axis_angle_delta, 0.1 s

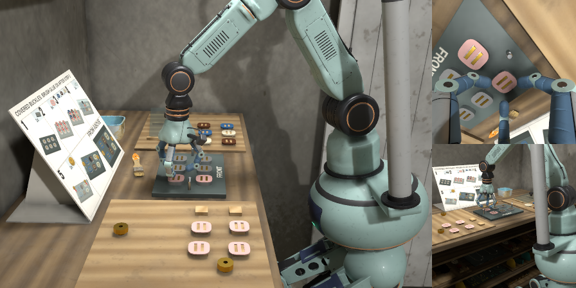R 433 91 46, 1 0 -100, 96 27 1, 48, tips 0 -32 134, 28 16 134, -28 16 133. Base. Camera 361 1170 539, -3 -93 -36, -100 2 3

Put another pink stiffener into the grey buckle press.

position: -0.8 2.5 3.0; rotation: 0.04 0.11 -0.99 6.0; gripper: 4.9; thumb: 0.0 0.0 0.0; index: 0.1 0.1 0.0; middle: 0.0 0.0 0.0
base: 0.0 0.0 0.0
